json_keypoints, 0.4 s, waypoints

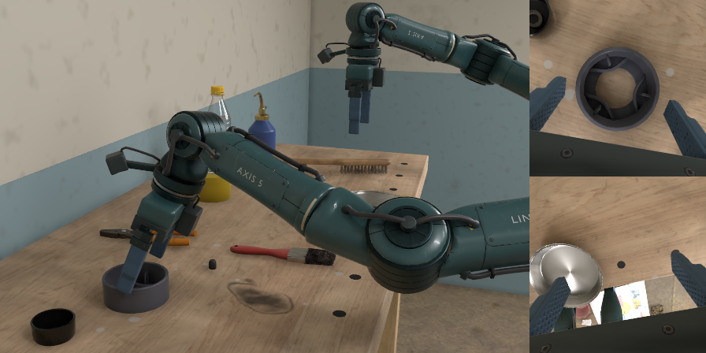R 497 -278 172, 0 0 -100, 0 -100 0, 110. L 704 259 53, 40 6 -92, 13 -99 0, 107. Camera 298 931 408, 31 -91 -28, -95 -32 1
{"right": {"points": [497.4, -277.9, 292.0, 497.5, -212.8, 172.0, 497.4, -342.8, 171.9]}, "left": {"points": [656.0, 252.4, 162.7, 712.1, 196.0, 52.7, 695.3, 321.9, 52.9]}}

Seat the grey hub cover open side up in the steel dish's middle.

{"left": {"points": [667.5, 254.1, 137.9, 723.4, 199.3, 27.8, 706.9, 322.2, 28.1]}}
